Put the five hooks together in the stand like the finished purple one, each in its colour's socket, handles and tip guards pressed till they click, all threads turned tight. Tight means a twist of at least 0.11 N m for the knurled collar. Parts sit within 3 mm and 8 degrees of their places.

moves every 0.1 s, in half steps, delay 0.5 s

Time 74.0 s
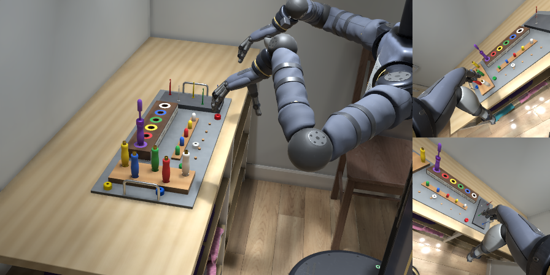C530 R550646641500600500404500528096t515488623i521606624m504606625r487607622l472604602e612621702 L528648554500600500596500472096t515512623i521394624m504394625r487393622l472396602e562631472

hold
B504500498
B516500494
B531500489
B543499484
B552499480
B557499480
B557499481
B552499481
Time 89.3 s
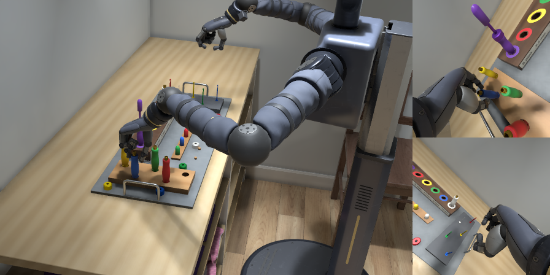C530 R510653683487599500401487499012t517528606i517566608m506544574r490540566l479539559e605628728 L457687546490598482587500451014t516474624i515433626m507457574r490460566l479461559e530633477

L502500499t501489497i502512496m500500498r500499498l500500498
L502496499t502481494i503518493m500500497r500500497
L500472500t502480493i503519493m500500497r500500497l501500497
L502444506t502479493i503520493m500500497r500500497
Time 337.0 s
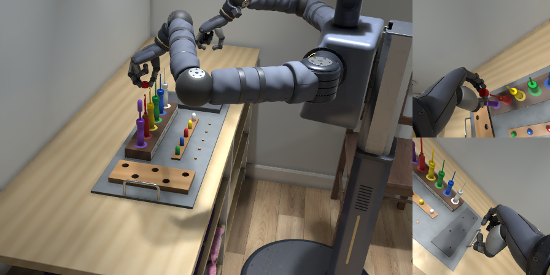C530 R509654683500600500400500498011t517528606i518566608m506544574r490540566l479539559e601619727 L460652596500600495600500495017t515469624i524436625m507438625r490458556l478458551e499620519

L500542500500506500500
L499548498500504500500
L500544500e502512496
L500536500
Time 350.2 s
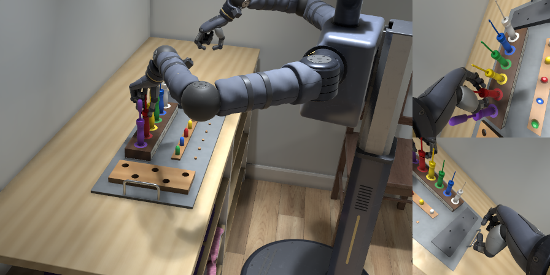C530 R509654683500600500400500498011t517528606i518566608m506544574r490540566l479539559e601618727 L460675596498599483577491437025t515473624i524433625m506433626r490458559l478460555e502624511

L500500497r500500502
Lr500500502l501500502
hold
Lr500501502
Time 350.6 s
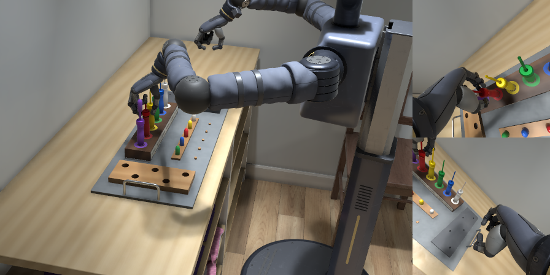C530 R509654683500600500400500498011t517528606i518566608m506544574r490540566l479539559e601618727 L460675597509599487599491505025t515473624i524433625m506433625r490458562l478461557e497624525

Lt500496500i500504500m500505500r500501502
L501500502500502500500
L501500502500506500500t500496500i500505500m500505500
L501500502500514500500t500501500i499500500m500501499
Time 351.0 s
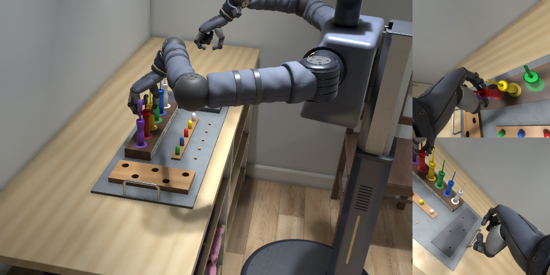C530 R509654683500600500400500498011t517528606i518566608m506544574r490540566l479539559e601618727 L460675596510599487599491508025t515473624i524433625m506433625r490458564l479461559e497624525

L503500500500538500500t501495498i499502499m500504498r500500499
L503500500500578500500t501488497i499505498m500506497r500500497l500500497
L504500499502604499500t501484496i499507498m500508497e524496426
L505500497502612499500r500500497
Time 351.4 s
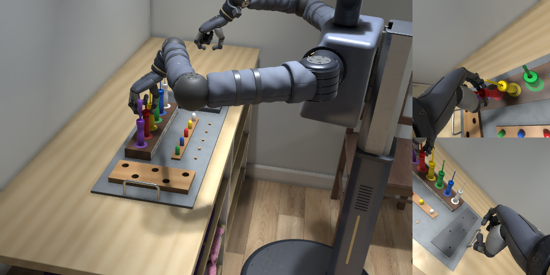C530 R509654683500600500400500498011t517528606i518566608m506544574r490540566l479539559e601618727 L460675597510599486599491506020t515471624i524436625m506436626r490459566l479461559e497624525

L503500498502608499500t500486496i499507498r500500497l501500498e520470446
L500500497503598500500l501499498e513462466
L500500497503588500500r500500497l501499498
L500500497502584499500t499487496l500500498
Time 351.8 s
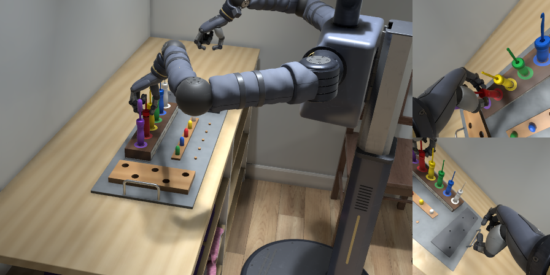C530 R509654683500600500400500498011t517528606i518566608m506544574r490540566l479539559e601618727 L460675597502598483589490456017t516469624i524437625m506437625r490459563l479461557e500624515

L499500496500584500500m499508497r499500497l500500498
L500500497500584500500
L499500498500590500500r500499498l500499498
L499500498500598500500t498490497i499504499m500506498e480510551
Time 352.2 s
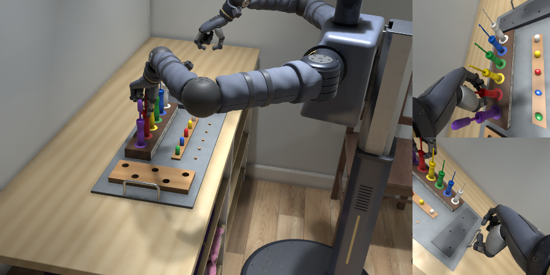C530 R509654683500600500400500498011t517528606i518566608m506544574r490540566l479539559e601618727 L460675597490599486534491407017t516469624i524437625m507437625r491459560l479460555e503620507

L499500498500604500500r500499499
L499500498500612500500t499488496i499505498m500507497r499499499l500499499
L499502498500618500500t499487496i499506498m500508497
L497502500500618500500r500499499e482490609
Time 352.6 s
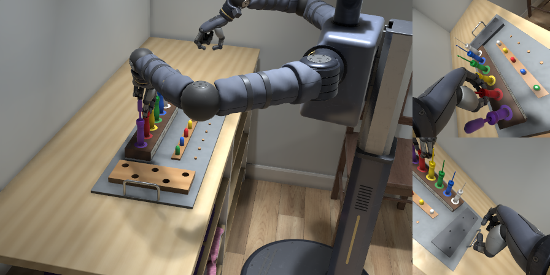C530 R509654683500600500400500498011t517528606i518566608m506544574r490540566l479539559e601618727 L460675596484599495471491405017t516469624i524437625m506437625r490459558l479460553e501624512

L497500500498596501500r500499499
L500500500498550501500
hold
hold
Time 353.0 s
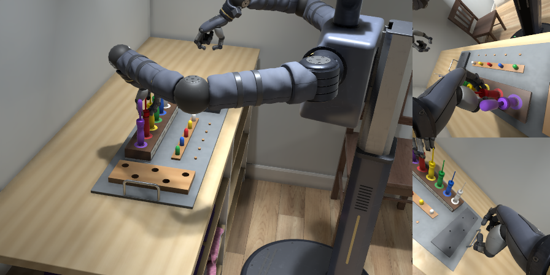C530 R509654683500600500400500498011t517528606i518566608m506544574r490540566l479539559e601618727 L460675596486599509410491457017t515469624i523437625m506437625r490458556l478458551e496626529

Lt498489496i500504499m500507497
Lt498491498i500503500m500505498
Lt499493498i500502500
L500498500498492501500t500497500i500501500m500502500
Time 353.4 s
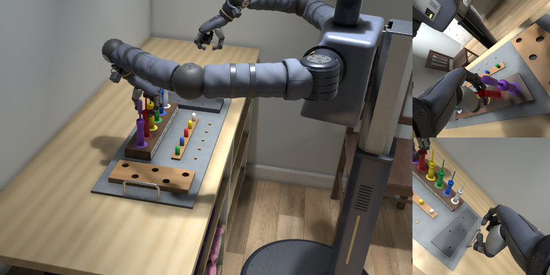C530 R509654683500600500400500498011t517528606i518566608m506544574r490540566l479539559e601618727 L460675596492599515400492500017t515469624i523437625m506437625r490457556l478458551e495624540

L500498500498478501500t501500500i500499500m500499500
L500498500500442500500t500502500i499498500m500498500
L501500502500404500500i499497499m500498499e513506412
L502500499500386500500
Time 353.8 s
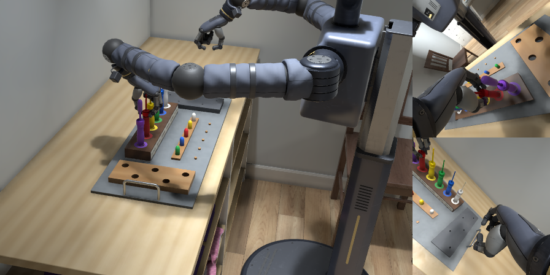C530 R509654683500600500400500498011t517528606i518566608m506544574r490540566l479539559e601618727 L460675596491599514400491500018t514470624i524437625m506437625r490457556l478458551e495624540

L503500500501382502500e525498398
L502498503503388500500
L502498503503396500500e524482431
L500500503500404500500i500501500
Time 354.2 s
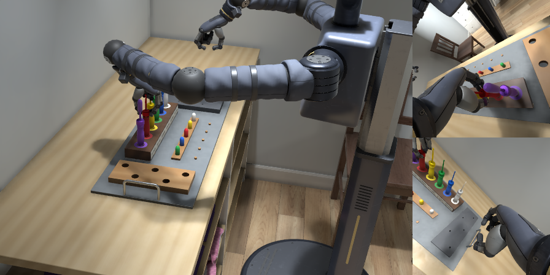C530 R509654683500600500400500498011t517528606i518566608m506544574r490540566l479539559e601618727 L460675596486599508410490458022t514471624i523435625m506434626r490457556l478458551e496625530

L500500503500412500500
L501500502502416499500
L501500502503416500500
Re501500502 L500500503500416500500e498504504
